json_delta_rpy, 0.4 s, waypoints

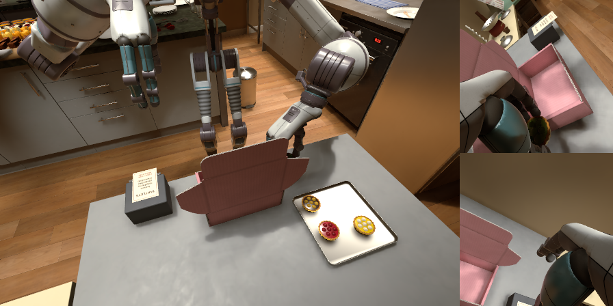R 674 -165 389, 0 -1 -100, 100 0 0, 119, tips 21 -14 152, 30 130 154, 6 130 155. L 722 150 136, 12 13 -98, -34 94 9, 50, tips 22 -23 153, 30 -93 154, 6 -94 154. Base. Camera 1130 -43 610, -69 5 -72, 13 99 -6

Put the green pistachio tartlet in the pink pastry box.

{"right": {"position": {"x": -0.3, "y": 0.1, "z": 0.3}, "rotation": {"roll": 0.1, "pitch": 0.0, "yaw": 0.0}}, "left": {"position": {"x": 26.3, "y": -108.8, "z": -3.5}, "rotation": {"roll": 1.4, "pitch": -1.0, "yaw": -4.1}, "grip": 0.30, "thumb": {"thumb_x": 0.3, "thumb_y": -3.7, "thumb_z": 0.3}, "index": {"index_x": -0.1, "index_y": 2.5, "index_z": -0.5}, "middle": {"middle_x": 0.0, "middle_y": 1.9, "middle_z": -0.7}}}
